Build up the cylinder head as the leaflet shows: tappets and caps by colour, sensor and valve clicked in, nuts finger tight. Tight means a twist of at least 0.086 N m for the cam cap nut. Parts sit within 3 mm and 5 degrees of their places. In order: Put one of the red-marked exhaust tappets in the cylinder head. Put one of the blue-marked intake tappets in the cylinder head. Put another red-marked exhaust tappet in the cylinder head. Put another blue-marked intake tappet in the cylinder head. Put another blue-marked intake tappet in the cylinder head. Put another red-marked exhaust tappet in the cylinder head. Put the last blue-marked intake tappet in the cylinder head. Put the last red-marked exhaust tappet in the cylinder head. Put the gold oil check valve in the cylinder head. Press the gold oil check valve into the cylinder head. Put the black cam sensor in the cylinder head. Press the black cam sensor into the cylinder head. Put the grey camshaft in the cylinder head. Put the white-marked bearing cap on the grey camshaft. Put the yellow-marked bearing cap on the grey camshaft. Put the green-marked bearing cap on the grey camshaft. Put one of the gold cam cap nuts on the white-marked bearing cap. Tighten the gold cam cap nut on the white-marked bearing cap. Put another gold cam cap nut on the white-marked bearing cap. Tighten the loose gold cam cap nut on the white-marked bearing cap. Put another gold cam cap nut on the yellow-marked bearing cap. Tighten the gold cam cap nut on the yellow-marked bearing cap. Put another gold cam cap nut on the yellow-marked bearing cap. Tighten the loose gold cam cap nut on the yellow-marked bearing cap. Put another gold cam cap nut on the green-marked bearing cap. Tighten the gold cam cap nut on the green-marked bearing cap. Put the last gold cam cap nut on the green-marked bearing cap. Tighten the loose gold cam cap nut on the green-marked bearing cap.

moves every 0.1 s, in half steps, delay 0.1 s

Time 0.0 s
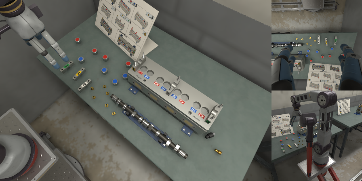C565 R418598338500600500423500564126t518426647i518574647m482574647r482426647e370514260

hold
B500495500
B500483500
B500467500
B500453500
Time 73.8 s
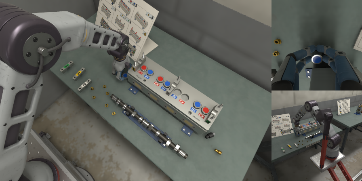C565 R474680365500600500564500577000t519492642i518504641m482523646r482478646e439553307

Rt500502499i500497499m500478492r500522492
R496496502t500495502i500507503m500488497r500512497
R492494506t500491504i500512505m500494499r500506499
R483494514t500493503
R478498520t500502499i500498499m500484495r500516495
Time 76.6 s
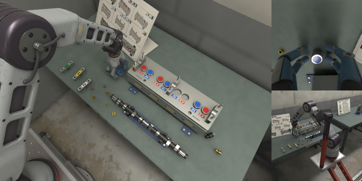C565 R467680371500600500564500577046t519469646i518531646m482532646r482468646e435554309

R512476489t500501500i500499500m500499500r500501500
R522466480t500502500i500497500m500497500r500503500
R531466476t500508499i500489498m500489498r500511498
R529476478t500500501i500500501m500499500r500501500
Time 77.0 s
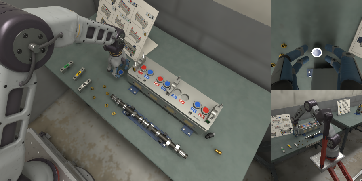C565 R470675368500600500564500577043t519470646i518530646m482530646r482470646e436551307

R518490484t500498501i500502501
R508498491
Rt500499500i500502500
hold
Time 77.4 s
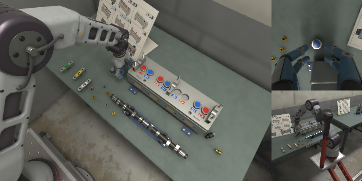C565 R474673365500600500564500577042t519470647i518529647m482530646r482470646e438549304

hold
R500510500
R499522502
R499528502
R500526500t500502500i500498500m500499501r500501501
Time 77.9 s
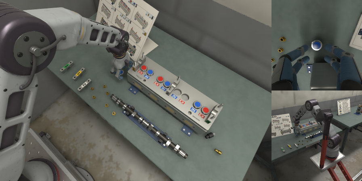C565 R474676365500600499564500577043t519470647i518530647m482530646r482470646e438550304

R500522500t500506500i500495500m500495501r500505501
R500518500t500509500i500491500m500492500r500508500
Rt500511500i500490500m500490500r500510500
Rt500506500i500495500m500494500r500506500
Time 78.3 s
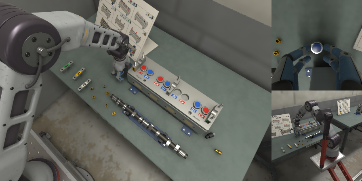C565 R474680365500600500564500577031t519477647i518525647m482524647r482476647e439553306

Rt500500499i500500499m500494500r500506500
R502502501t500506498i500493498m500495499r500505499
Rt500513496i500483495m500487495r500513495
Rt500520493i500474491m500480491r500520491
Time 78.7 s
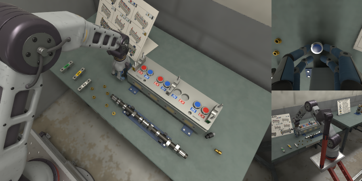C565 R474680365500600500564500577030t519478647i518525647m482517646r482483646e439553306

R500498500t500520492i500472489m500481491r500519491
R500484500m500489494r500511494
R498466499i500472489m500491496
R498440499r500509496
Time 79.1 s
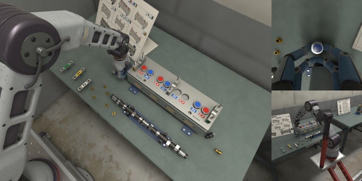C565 R474678365500600500564500577028t519480647i518524647m482506641r482494641e439553306

R501418498
R505394497
R511380493
R522374487
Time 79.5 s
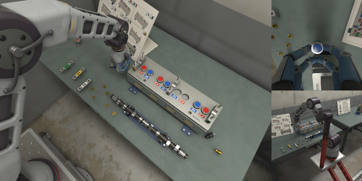C565 R474659364500600500564500577028t519480647i518524647m482506642r482494642e436544300

R532378480
R547386472
R561394462
R575408454
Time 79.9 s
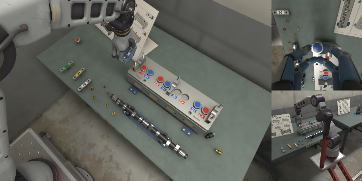C565 R482634360500600500564500577028t519480647i518524647m482506642r482494642e433536289

R586422447
R597442440
R602456437500500500500
R606476435
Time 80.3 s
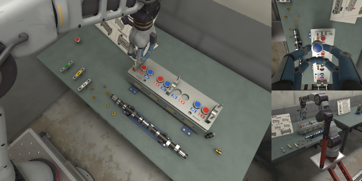C565 R501619348500600500564500577028t519480647i518524647m482506642r482494642e438534282

R609490432
R611508433
R606526435
R597548440
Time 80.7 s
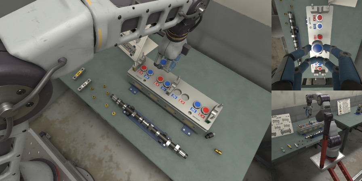C565 R524618334499600500564500577028t519480647i518524647m482506642r482494642e450538278

R585566449
R565582463
R546592473
R524588484
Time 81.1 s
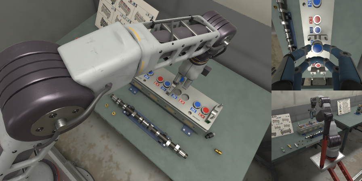C565 R541633325499600500564500577028t519480647i518524647m482506642r482494642e463547276

R511576493
R503554500
R500538500
R498518499
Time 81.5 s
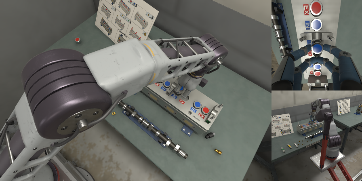C565 R543647323500600500564500577028t519480647i518524647m482506642r482494642e468552278

hold
R500500500
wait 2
R500504500
R500510500
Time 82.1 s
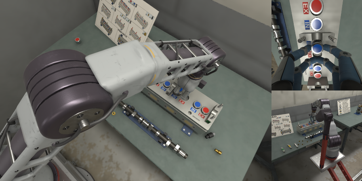C565 R543649323500600500564500577028t519480647i518524647m482506642r482494642e468553278

R498512499
R498508499
R500508500
R502508501
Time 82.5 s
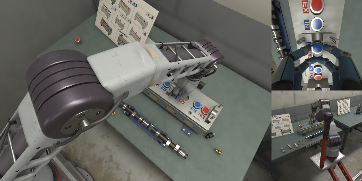C565 R543651323500600500564500577028t519480647i518524647m482506642r482494642e468553278

R500510500
R500510500
R500510500
R500510500
